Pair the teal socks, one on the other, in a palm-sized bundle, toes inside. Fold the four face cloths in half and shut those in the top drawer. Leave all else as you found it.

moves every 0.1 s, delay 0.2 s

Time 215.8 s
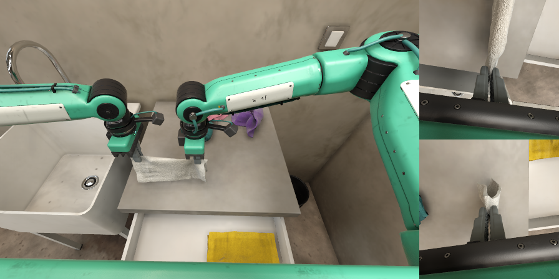C549 R491613328500600500498500400005e581540329 L445613329500600500499500400005e360545295

hold
hold
hold
hold
R502499499 L503498499
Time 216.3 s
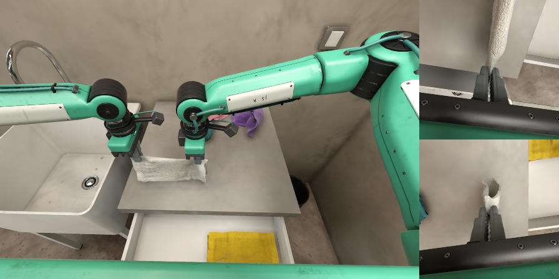C549 R491613328500600500498500400005e582540329 L445613329500600500499500400005e360545295

R503499499
hold
hold
hold
hold
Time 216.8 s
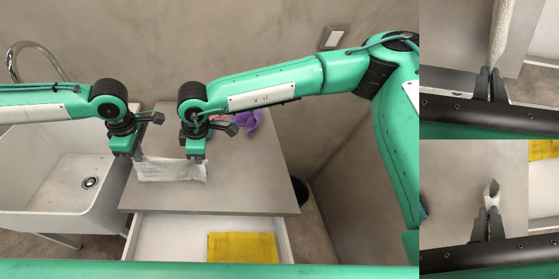C549 R491613328500600500499500400005e582540329 L446613329500600500499500400005e360545296

hold
hold
hold
hold
hold
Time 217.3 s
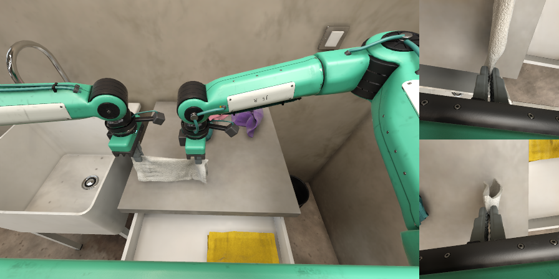C549 R491613328500600500498500400005e582540329 L446613329500600500499500400005e360545296

hold
hold
hold
hold
hold
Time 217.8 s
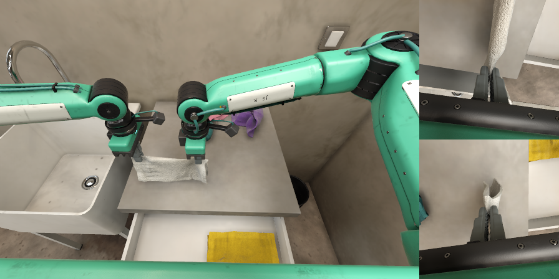C549 R491613328500600500498500400005e582540329 L446613329500600500499500400005e360545296

B492500500
B478500500
B463500500
R501496492 B452500500
B446500500
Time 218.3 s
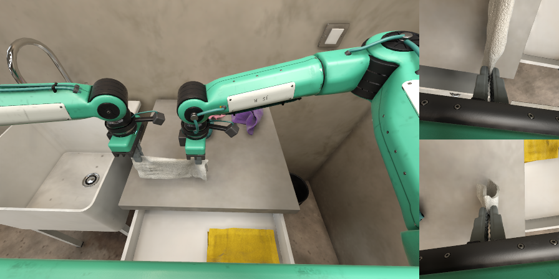C549 R491614327500600499498499400005e582540329 L446614328500600500499500400005e360545295

B448500500
L501501502 B457500500
B471500500
B487500500
hold
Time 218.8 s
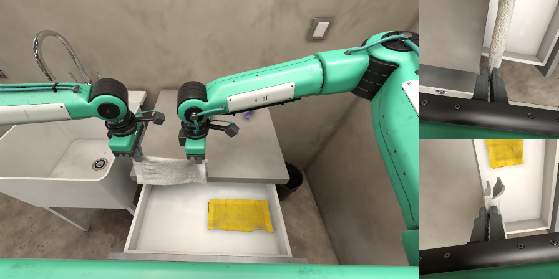C548 R491613329500600500499500400005e582540331 L446613330500600501499501400005e360546298

hold
hold
hold
hold
hold
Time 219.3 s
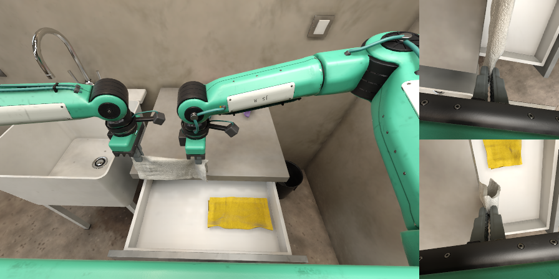C549 R491614328500600499498499400005e582540329 L446613329500600500499500400005e360545295

hold
hold
hold
hold
R501515498503500500500 L501515498503500500500
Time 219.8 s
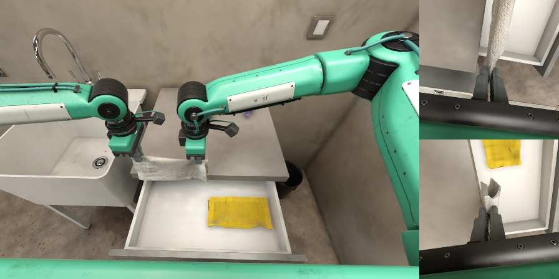C549 R491613328500600500498500400005e582540329 L446613329500600500499500400005e360545295

R500532498507500500500 L500532498506500500500
R500540498508500500500 L500540498508501500500
R499539498508500500500 L499539499508501500500
R500538498508501500500 L500538498508500500500e499518501
R500537498508501501500 L500537498508500500500
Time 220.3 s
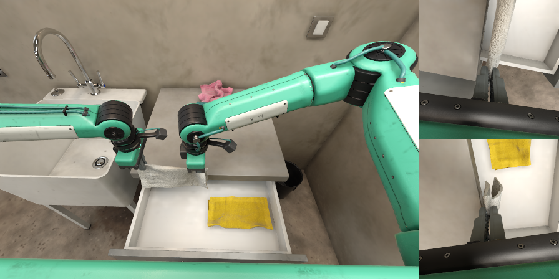C549 R491627328501600508499508400005e580545330 L445627329500600509498509400005e359551296

R501531499507500501500 L501531499507501500500
R501525500505500500500e493511502 L501525500505501500500
R501522501504500500500 L501522501505500500500
R501521501504500500500 L500521501505500500500
R501522500505500500500 L501522501504500500500
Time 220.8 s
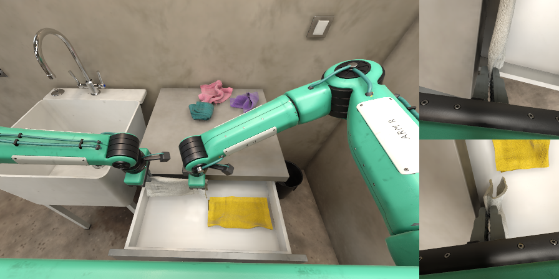C549 R491645328500598520498520402005e575554332 L445645329500598520498520402005e360560296

R501521500504500500500 L501521500504500500500
R501517499503500500500 L501516499
R501512497502500500500 L501511498502500500500
R501509497502500500500 L501510497502500500500e502505502
R501509496 L500509496502500500500e501504501
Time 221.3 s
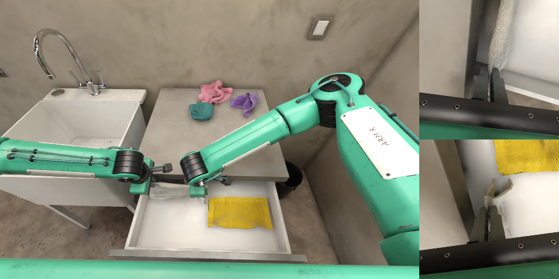C549 R491656329501597526498526403005e571561332 L445656329500597526498526403005e361567297

R501506493502500500500 L500506493502500500500e500505499
R501503490 L500502489e499502498
R501501487 L500501487e498503497
R500500486501500500500 L501501487501500500500e498504497
R500501487 L501501487
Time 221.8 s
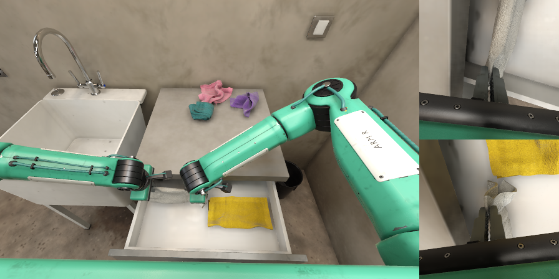C549 R491660325501596528498528404005e570564332 L445659326501596528498528404005e361569297

R501502488501500500500 L500501488501500500500
R501504488 L500504488501500500500
R501506488501500501500 L501506488
R501507488 L501507488502500500500
R501508488502500500500e492505500 L501507488
